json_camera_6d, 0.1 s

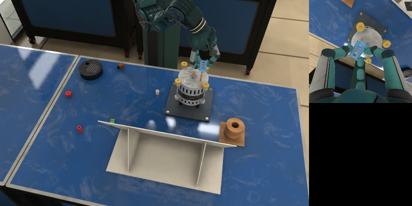R 174 -151 1077, 8 64 77, -97 -11 20, 28, tips 0 -30 153, 16 9 149, -16 9 149. Base. Camera 981, -1 -63 -78
{"arm": {"position": [0.174, -0.151, 1.077], "rotation": [-0.211, 0.763, -0.611, -0.974, -0.112, 0.196], "gripper": 0.028, "thumb": [0.000, -0.030, 0.153], "index": [0.016, 0.009, 0.149], "middle": [-0.016, 0.009, 0.149]}, "base": [0.000, 0.000, 0.000]}

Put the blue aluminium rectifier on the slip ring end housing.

{"arm": {"position": [0.172, -0.147, 1.078], "rotation": [-0.211, 0.767, -0.606, -0.974, -0.109, 0.201], "gripper": 0.013, "thumb": [0.000, -0.015, 0.147], "index": [0.007, 0.005, 0.145], "middle": [-0.007, 0.004, 0.145]}, "base": [0.000, 0.000, 0.000]}
